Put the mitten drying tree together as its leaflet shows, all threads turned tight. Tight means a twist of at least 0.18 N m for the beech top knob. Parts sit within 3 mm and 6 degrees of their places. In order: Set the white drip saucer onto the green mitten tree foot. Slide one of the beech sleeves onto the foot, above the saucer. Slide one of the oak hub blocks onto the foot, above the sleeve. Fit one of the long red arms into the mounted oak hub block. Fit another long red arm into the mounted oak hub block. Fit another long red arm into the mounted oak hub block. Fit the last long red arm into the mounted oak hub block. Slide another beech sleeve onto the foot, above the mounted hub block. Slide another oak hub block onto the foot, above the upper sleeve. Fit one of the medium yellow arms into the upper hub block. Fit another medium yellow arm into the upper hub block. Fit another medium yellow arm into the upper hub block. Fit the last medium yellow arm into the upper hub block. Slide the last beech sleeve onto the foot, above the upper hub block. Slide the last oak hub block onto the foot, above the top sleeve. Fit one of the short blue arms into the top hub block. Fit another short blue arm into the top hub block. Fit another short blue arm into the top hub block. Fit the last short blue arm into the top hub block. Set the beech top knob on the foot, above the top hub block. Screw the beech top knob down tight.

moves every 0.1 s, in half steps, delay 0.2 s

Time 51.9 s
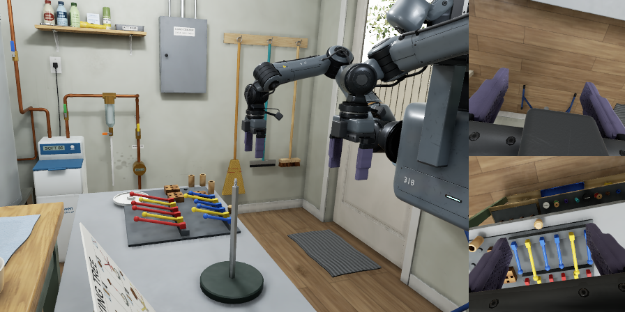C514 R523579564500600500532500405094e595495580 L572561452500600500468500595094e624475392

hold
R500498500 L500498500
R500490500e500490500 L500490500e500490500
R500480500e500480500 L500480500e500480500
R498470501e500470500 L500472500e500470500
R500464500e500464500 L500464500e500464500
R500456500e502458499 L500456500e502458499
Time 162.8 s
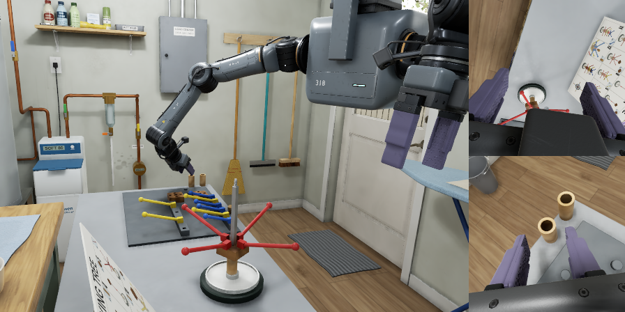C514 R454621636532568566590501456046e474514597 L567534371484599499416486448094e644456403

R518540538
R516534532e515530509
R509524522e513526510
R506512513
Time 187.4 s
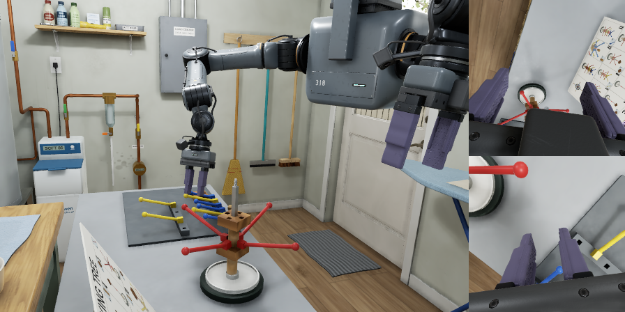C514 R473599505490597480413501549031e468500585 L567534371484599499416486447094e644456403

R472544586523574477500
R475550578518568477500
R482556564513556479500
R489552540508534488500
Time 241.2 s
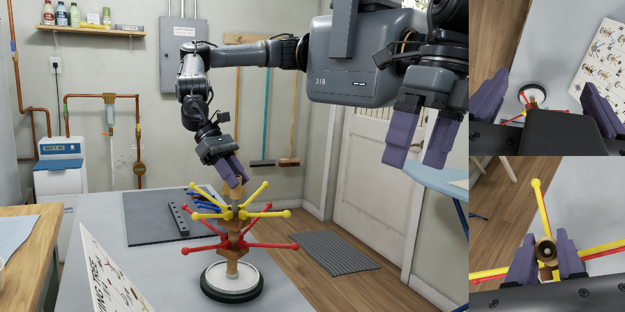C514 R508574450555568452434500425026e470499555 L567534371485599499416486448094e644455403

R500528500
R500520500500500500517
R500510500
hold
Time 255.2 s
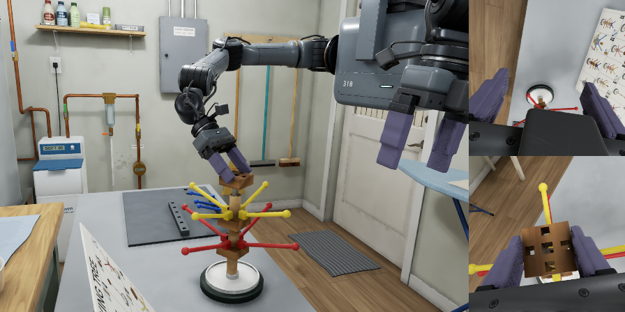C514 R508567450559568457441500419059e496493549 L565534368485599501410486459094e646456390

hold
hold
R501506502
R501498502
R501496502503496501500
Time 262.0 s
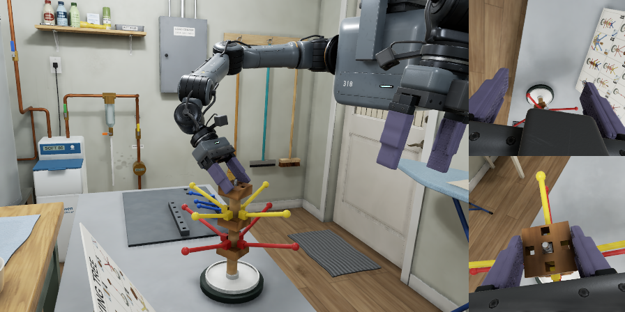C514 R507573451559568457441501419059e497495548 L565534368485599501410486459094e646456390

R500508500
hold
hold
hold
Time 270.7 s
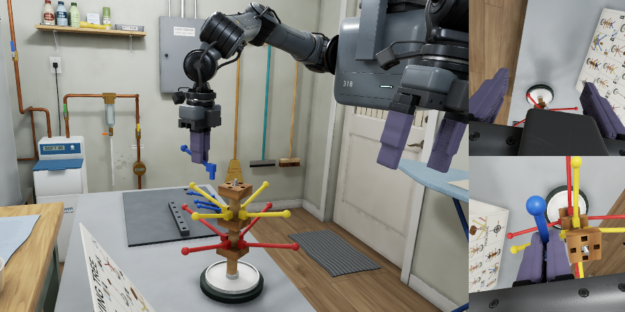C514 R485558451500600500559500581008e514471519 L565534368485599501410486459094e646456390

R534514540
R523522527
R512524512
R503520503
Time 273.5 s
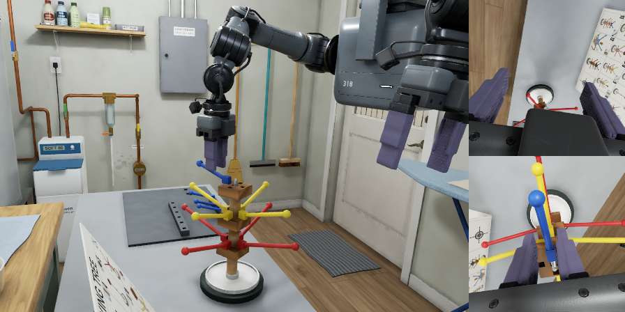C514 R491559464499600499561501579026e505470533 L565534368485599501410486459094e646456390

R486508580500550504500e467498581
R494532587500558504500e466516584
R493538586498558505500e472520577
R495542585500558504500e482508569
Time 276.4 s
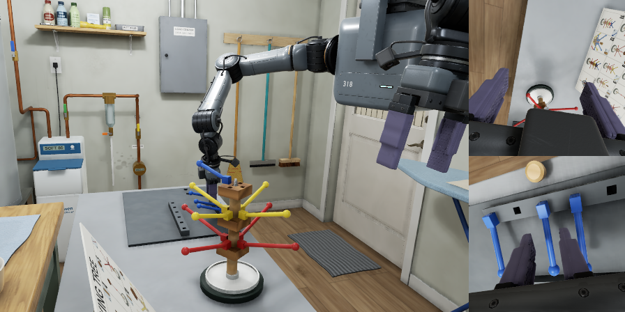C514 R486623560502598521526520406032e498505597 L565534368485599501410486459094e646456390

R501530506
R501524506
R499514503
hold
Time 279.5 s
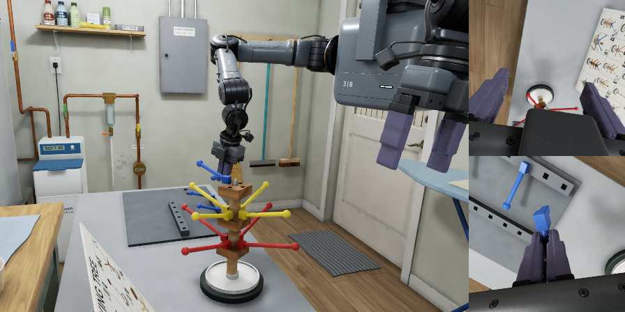C514 R498590518484598513587520454008e493484568 L565534368485599501410486459094e646456390

R528452414497452499500
R528452412498452501500
R528454414498454501500
R528454412497454499500
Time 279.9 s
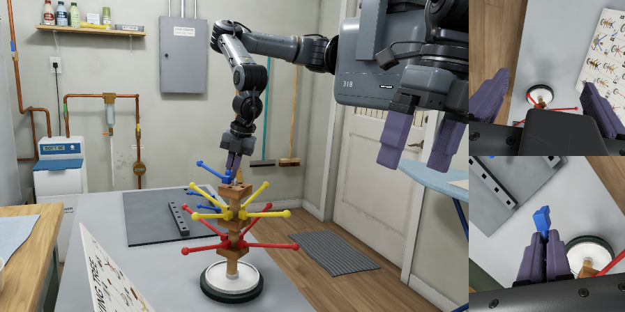C514 R504580499481598505597520489008e496476554 L565534368485599501410487459094e646456390

R528454414497452499500e522468449
R528454414498452501500
R529454411497452499500
R530454413497452499500
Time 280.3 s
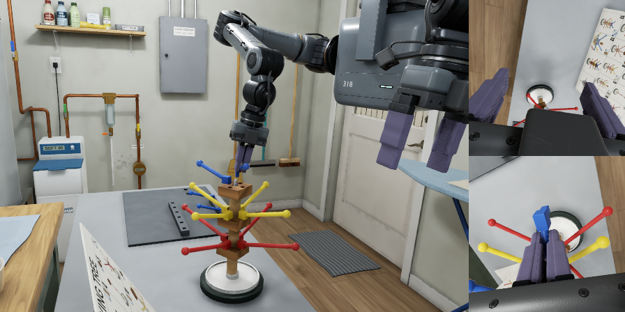C514 R510569480480598497595520524008e501470542 L565534368485599501410486459094e646456390

R528452414497454499500
R529454416497454499500e534472453
R525462422497456499500
R517474434499460498500
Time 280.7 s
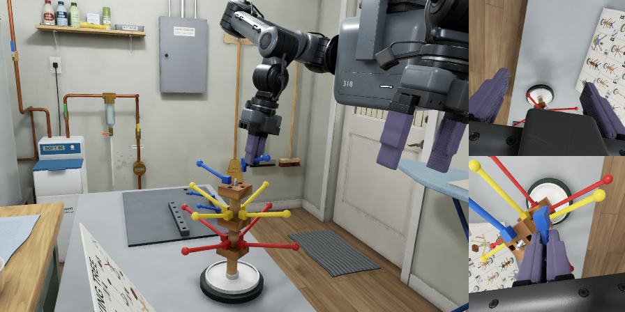C514 R517559461484598489580520556008e507464532 L565534368485599501410487459094e646456390

R502498460500474500500
R487520486498488501500
R488520498
R496506500500498500500
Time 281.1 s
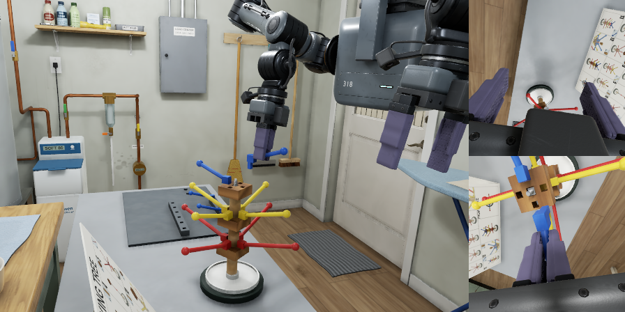C514 R519556449487598485564520574008e510464527 L565534368485599501410486459094e646456390

hold
hold
R493506488
R488514477
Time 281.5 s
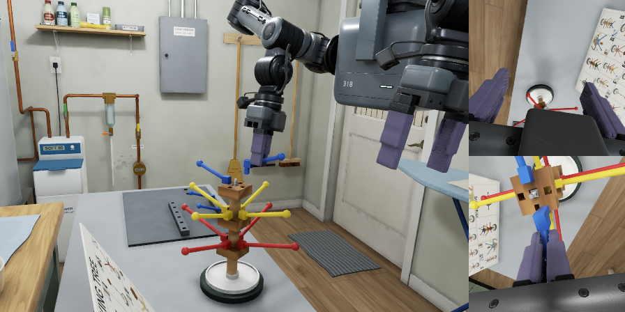C514 R518558449488598485563520575008e510465527 L565534368485599501410486459094e646456390

R491522478
R494528485
R497524493
R499518498
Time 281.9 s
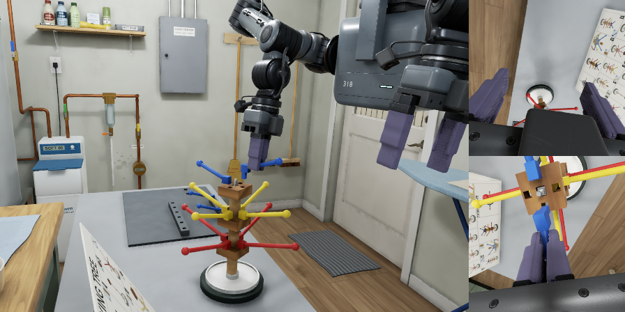C514 R516562445488598485563519575008e512468523 L565534368485599501410486459094e646456390

R500514500
R500512500
hold
hold
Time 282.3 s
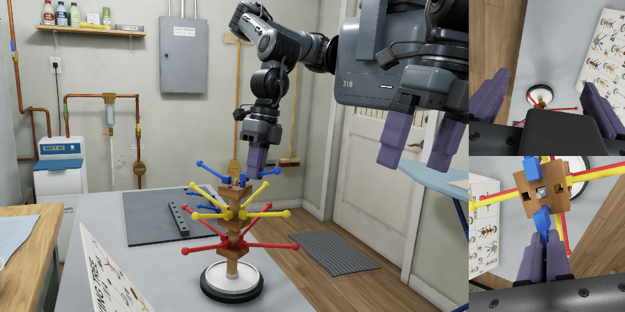C514 R516565444488598485563520575008e511470522 L565534368485599501410486459094e646456390

hold
R500508500499500498500
R500514500
R500518500
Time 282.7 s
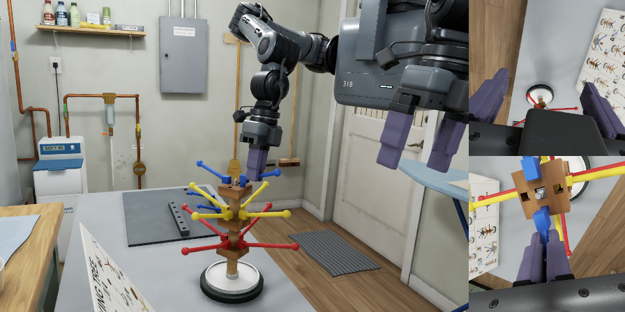C514 R516566444488598484563520575008e511471523 L565534368485599501410486459094e646456390

R500516500500500500518
hold
hold
hold
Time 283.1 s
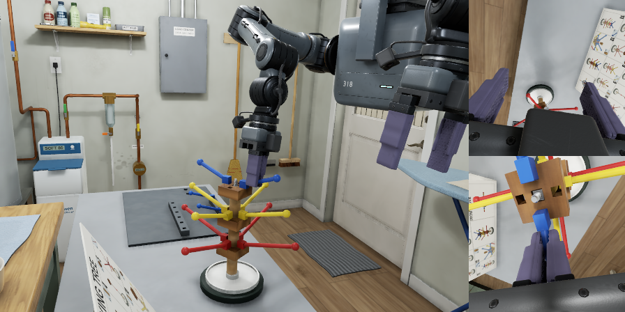C514 R516569444489598484563519575008e511473522 L565534368485599501410486459094e646456390

hold
R500500500
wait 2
R503480503
R508458503e503468507
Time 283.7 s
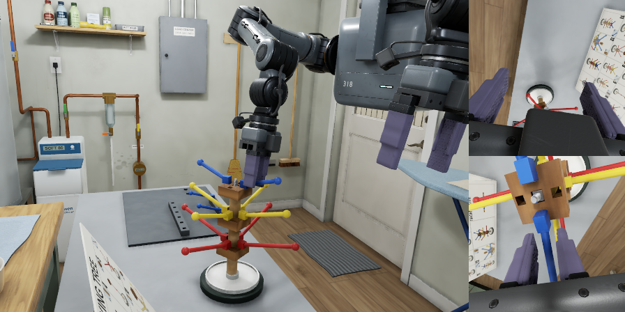C514 R516569444489598484563519575026e511473522 L565534368485599501410486459094e646456390

R519440503501506502500e510460502
R525440509501514502506e509462505
R509476537500530500500e493484518
R483518568502544499500e474508535
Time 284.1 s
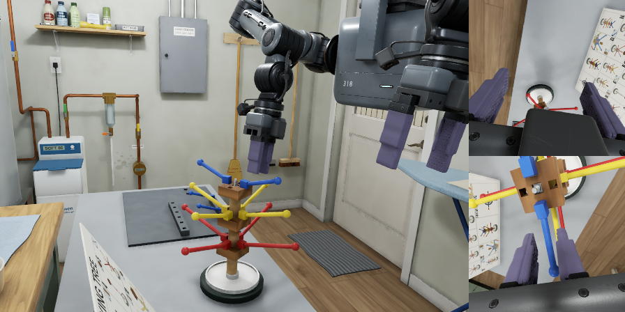C514 R519558446487598485567520572026e512465524 L565534368485599501410486459094e646456390

R473544585503550501500e465526541
R472548586503552501500e466526543
R472548588503552501500e469528544
R472548586503550501500e472528542
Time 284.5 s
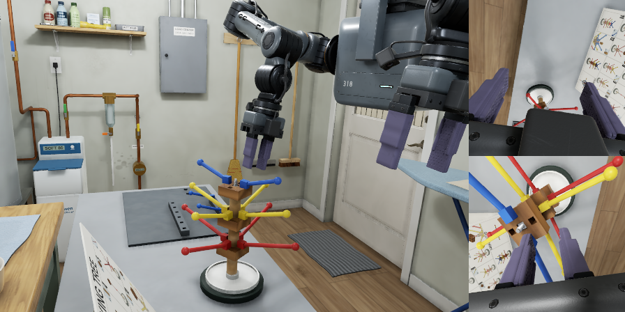C514 R515565462482598492588520543032e506469532 L565534368485599501410486459094e646456390

R472550588503550501500e475524543
R472548588503552501500e482510538
R474548587502552499500e484506539
R473548585502550499500
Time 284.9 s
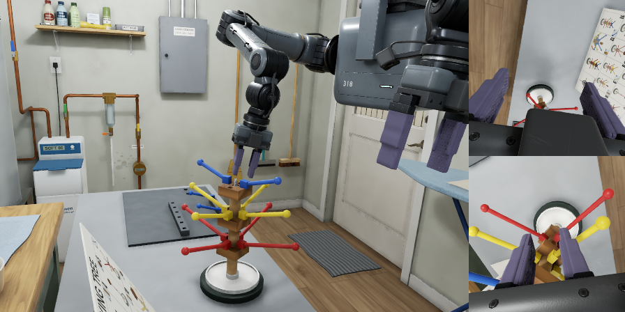C514 R508577484480598502598520502032e500474542 L565534368485599501410486459094e646456390

R474548587502550499500
R474548587504552498500
R474546587504552498500
R474548587503550501500e487528556
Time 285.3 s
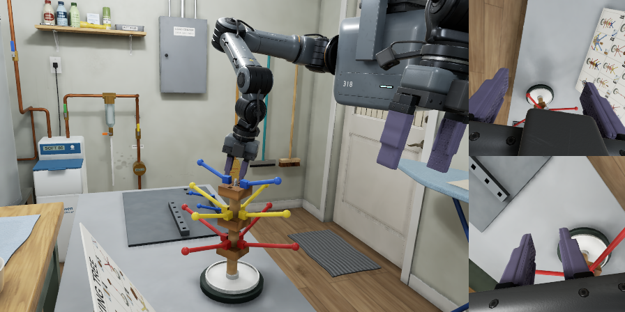C514 R503586501483598510593519469032e496480553 L565534368485599501410486459094e646456390

R476548586502550499500e489534561
R476548586502552499500e491542571
R474548587502552499500e496538567
R476548586502550499500
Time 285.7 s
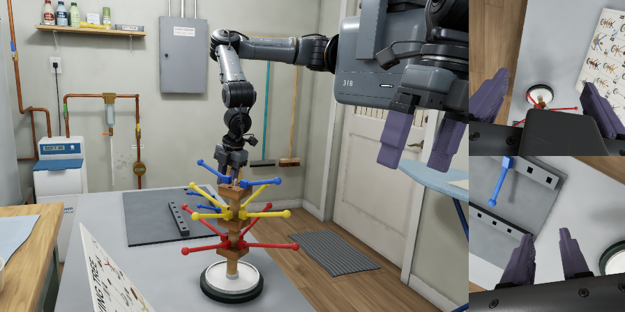C514 R497597520488598517574520435032e493488567 L565534368485599501410486459094e646456390

R475546583502550499500
R477550584501550497500
R480554574499544498500
R484558559500536500500e512550549
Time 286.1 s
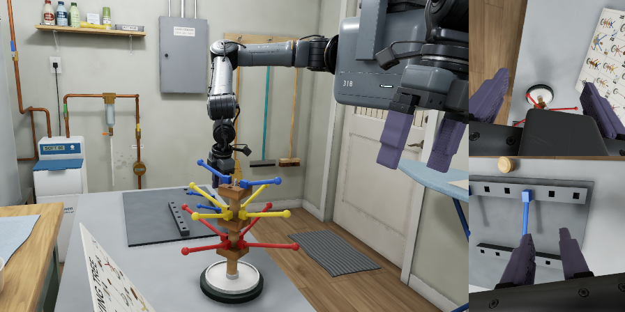C514 R491609541499598521540520411032e494495582 L565534368485599501410486459094e646456390

R492554536502522499500e511550526
R496544517500510500500
R495524504
hold
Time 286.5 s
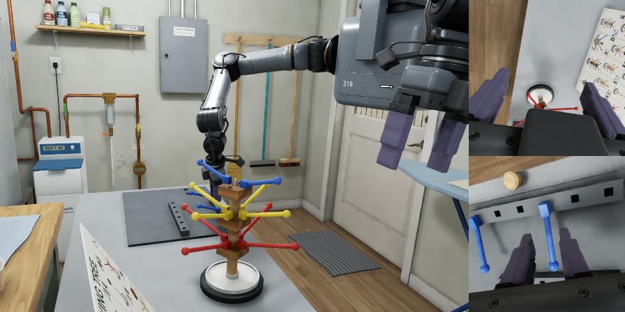C514 R489619548502598522527520406032e496504588 L565534368485599501410486459094e646456390

R500498500500500500500
hold
R500502500
R501514502
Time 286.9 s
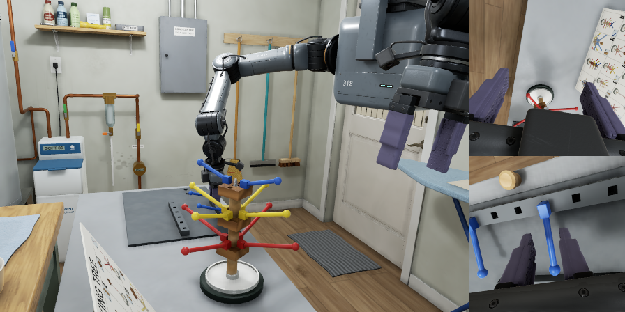C514 R489620548502598522527520406032e496504588 L565534368485599501410486459094e646456390

R502528504
R502534506e507530506
R501534506
R501530508
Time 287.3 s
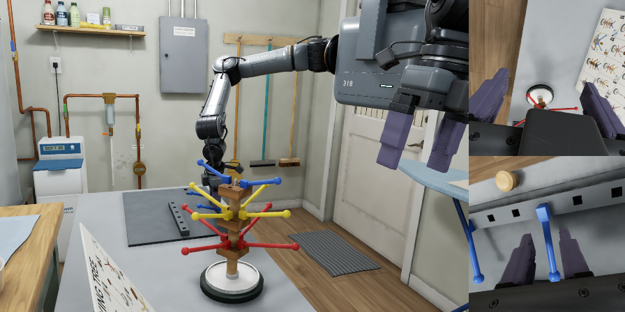C514 R490626549502598522527520406032e497508588 L565534368485599501410486459094e646456390

R500524504
R501514502
hold
R498500501
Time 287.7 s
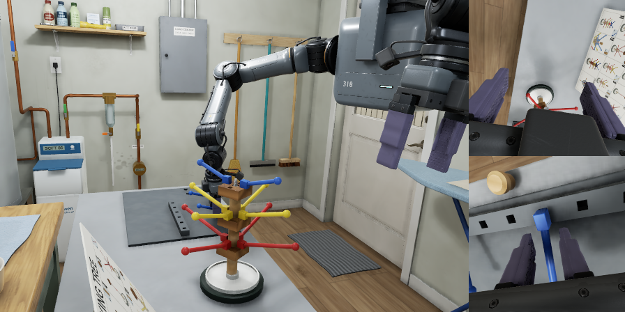C514 R490630550502598522527520406032e497512587 L565534368485599501410486459094e646456390

R498500501500500500468
hold
hold
hold
hold
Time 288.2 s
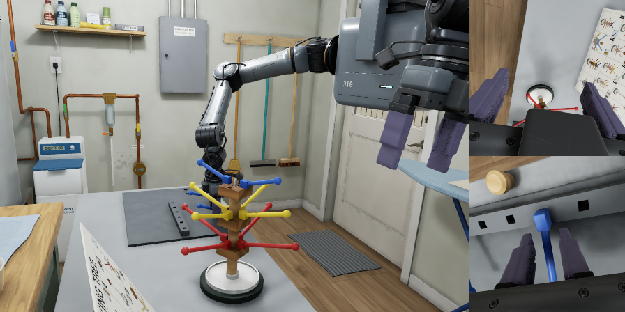C514 R489631550502598522527520406032e497512587 L565534368485599501410486459094e646456390

hold
hold
hold
hold
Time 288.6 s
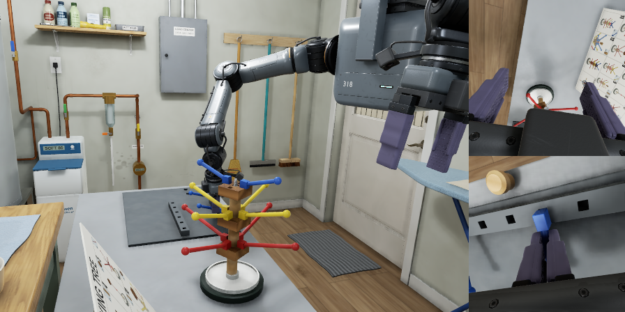C514 R489630550502598522527520406008e497512587 L565534368485599501410486459094e646456390

hold
R500488500
R499474498
R497468499
R497466499
R497452497500498500500
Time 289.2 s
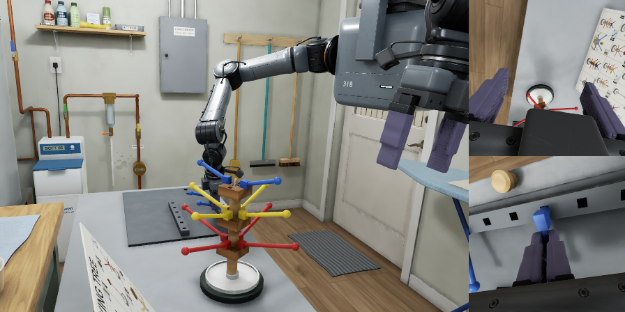C514 R489626550502598521527520406008e497509589 L565534368485599501410486459094e646456390

R498438490500490500500
R503430471500464500500e492460497
R511430450500434500500e489458479
R514438437501418502500e488464468
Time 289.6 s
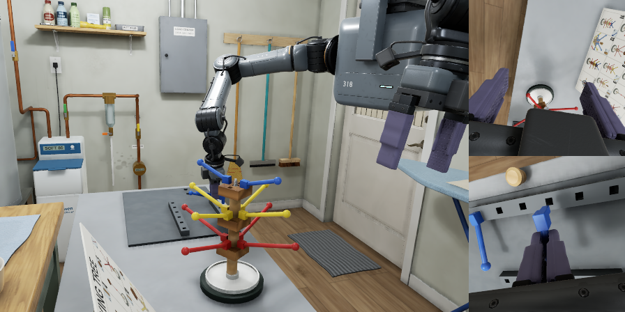C514 R489613547499598521538520410008e496502591 L565534368485599501410486459094e646456390

R517446434501412502500e490470461
R518450431498410501500e492468466
R520450430498410501500e494468470
R520450430498412501500e493466475
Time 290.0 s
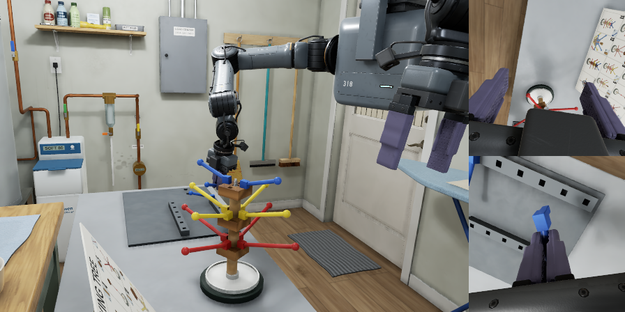C514 R493600532485598515586520452008e494495584 L565534368485599501410487459094e646456390

R522450430497412499500
R519448429497410499500
R522450430497410499500
R524450429497412499500e500466480
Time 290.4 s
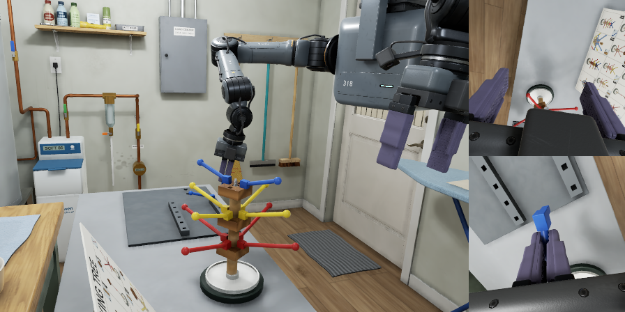C514 R497589517480598501597520517008e493488579 L565534368485599501410486459094e646456390

R524450429499412498500
R524448429499410498500
R527448430499410498500
R527448432499410498500e503466477
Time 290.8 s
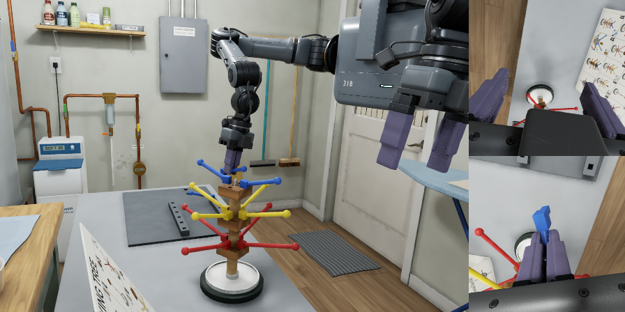C514 R503578501485598487564519574008e493481574 L565534368485599501410486459094e646456390

R527448432499410498500e506466467
R528450434499410498500e508464462
R528450434498410496500
R526448434498410496500
